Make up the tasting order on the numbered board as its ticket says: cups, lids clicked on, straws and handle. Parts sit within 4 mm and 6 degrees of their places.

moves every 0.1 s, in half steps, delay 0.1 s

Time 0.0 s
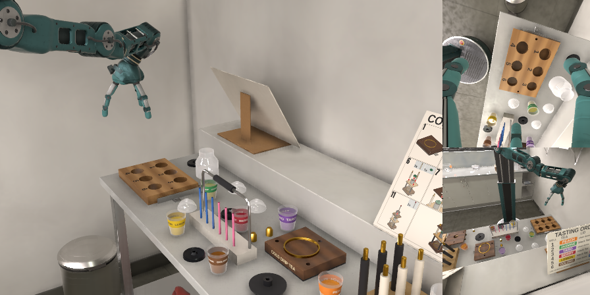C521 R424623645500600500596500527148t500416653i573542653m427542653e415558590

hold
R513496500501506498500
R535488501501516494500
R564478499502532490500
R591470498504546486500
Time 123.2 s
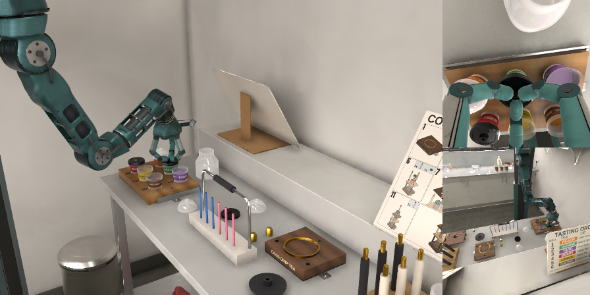C521 R452671650502600501487501401011t500486636i511506636m488507636e405637588

Rt500497500i503502500m497502500
Rt500496500i505503500m496502500
hold
hold
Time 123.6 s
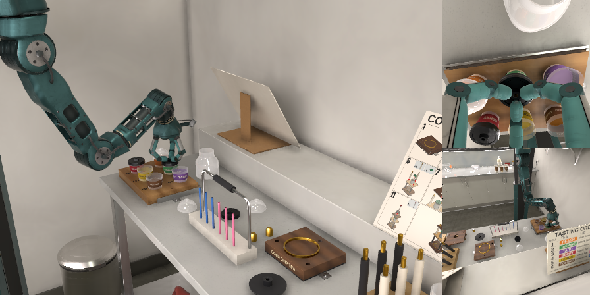C521 R452671650502600501487501401017t500483636i514508636m485508636e405637588

hold
Rt500499501m499500501
hold
hold
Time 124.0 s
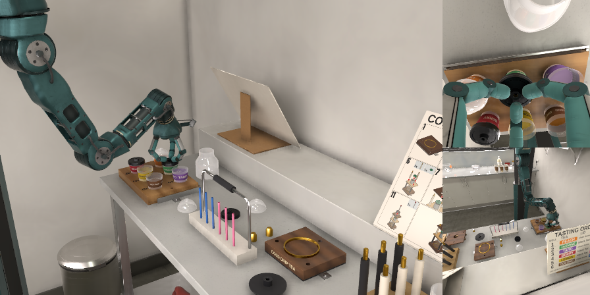C521 R452671650502600501487501401022t500481636i516509636m484510636e405637588

R498502499499500502500t500501500m501500500
R497504501498500504500
hold
R500504500
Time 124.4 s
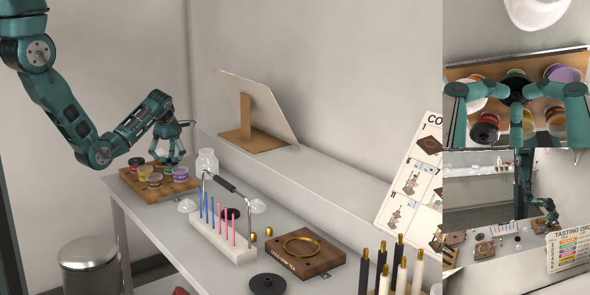C521 R452671650500600500487501401022t500481637i516509636m484510637e406636588

R498504499
R498504499
R500506500i499500500
R500508500
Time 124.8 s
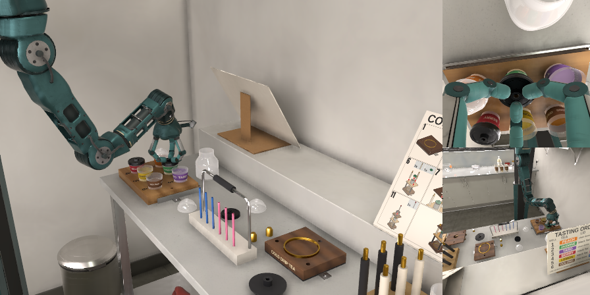C521 R451672650500600501487501401021t500482636i516509636m484509636e406636588

R500510500
R500512500
R500516500
R500520500i500500501m500500501
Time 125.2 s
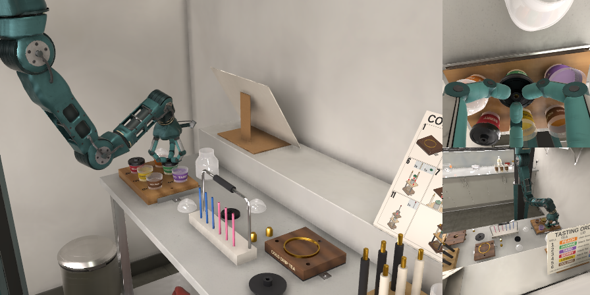C521 R451672650500600501487501401020t500482636i516509636m484509636e406636588

R499524497
R499528497
Rt500501500i498499500m502499500
R498526499t500503499i495497498m505497498
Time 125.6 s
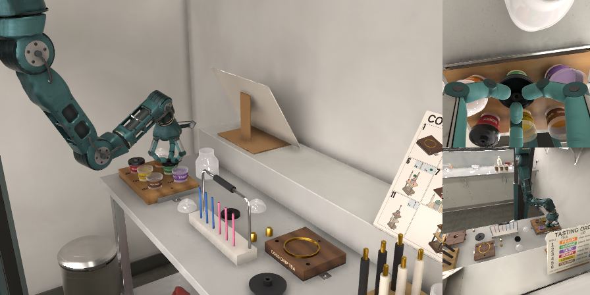C521 R452672650501600502487502401020t500482635i516509635m484509635e405637588

Rt500506497i492496496m508496496
hold
R499520497t500502500m504498499
R499504497t500499502i498499501m502499501
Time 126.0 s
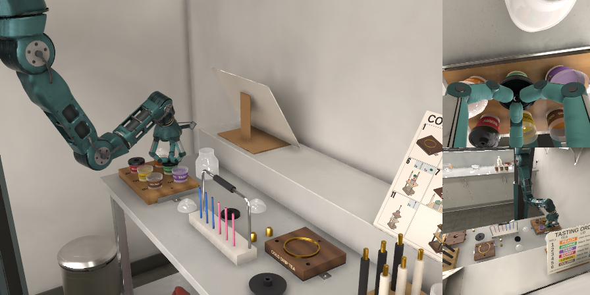C521 R452673650501600501487501401012t500486632i513507632m487507632e405637588

R499486497t500496503i501501503m499501503
R510478493499498502500t500495504i504502504m496502504
R523478484500496500500
R545484466500492500500
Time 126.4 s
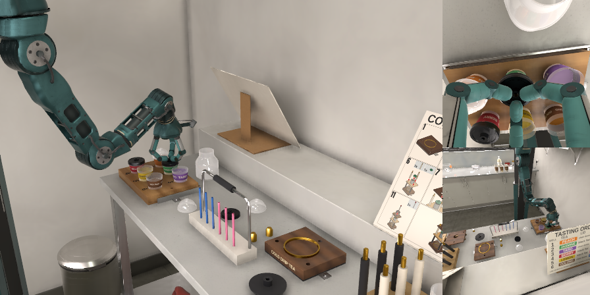C521 R452670650500600500487500401016t500483635i513508635m487508635e406636588

R566488447500486500500t500499500
R585492431500482500500
R592496421500478500500
R589500413500476500500
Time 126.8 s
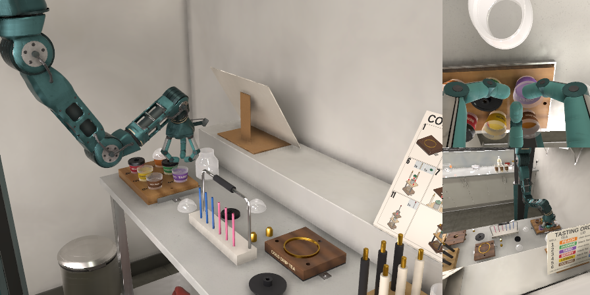C521 R466668639500600500497500400021t500481636i516509637m484509637e414634586

R583502406498474499500
R577508401498474499500
R571514399500474500500
R566520396500476500500
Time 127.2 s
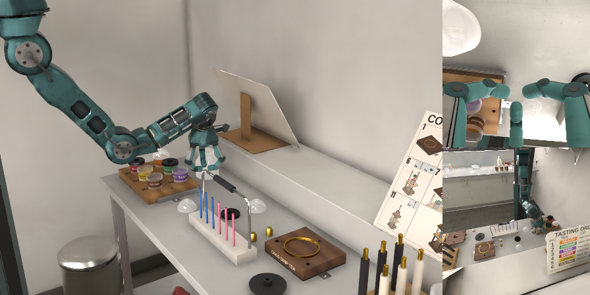C521 R484668619500600500516500401021t500481636i516509637m484509637e427628579

R559526395500478500500
R549532399498480499500
R539532406498482499500
R528526429498488499500
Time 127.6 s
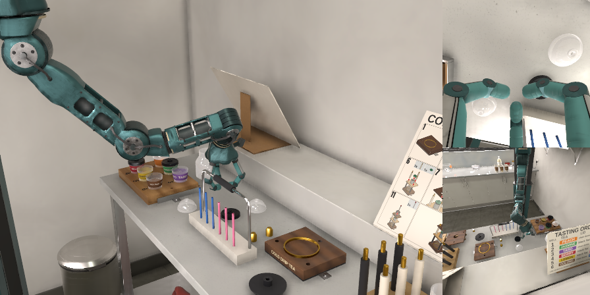C521 R497674596500600500533501405021t500481636i516509637m484509637e438622570

R517518455498494499500
R507510479
hold
R500500500
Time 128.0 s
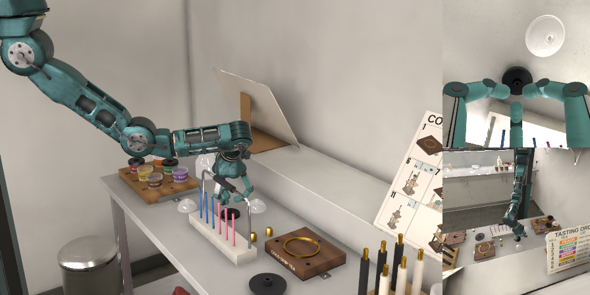C521 R501678585500600500538500408021t500481636i516509637m484509637e442618565

R500500500
R500504500
R501518498
R501534498500498500500
